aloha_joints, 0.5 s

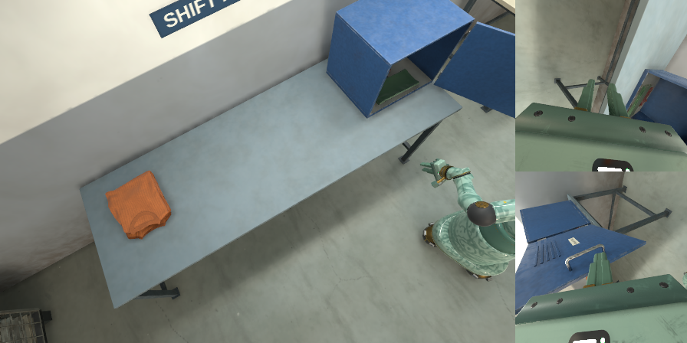R joints 36 75 -49 95 138 -33 -146, 518 -360 239, 63 60 -50, -36 -34 -87, 0. L joints 39 77 -79 112 21 -52 17, 423 437 96, 64 17 -75, 73 20 66, 24. Torso joints 419. Base. Camera 75 1309 1547, 40 -2 -92, -30 -95 -11
[0.684, 1.352, -1.383, 1.953, 0.367, -0.903, 0.289, 0.22, 0.622, 1.310, -0.862, 1.659, 2.410, -0.575, -2.547, 0.00, 0.419, 0.000, 0.000, 0.000]

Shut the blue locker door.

[0.684, 1.352, -1.383, 1.953, 0.367, -0.904, 0.290, 0.22, 0.695, 1.285, -0.811, 1.636, 2.459, -0.718, -2.498, 0.00, 0.419, 0.000, 0.000, 0.000]
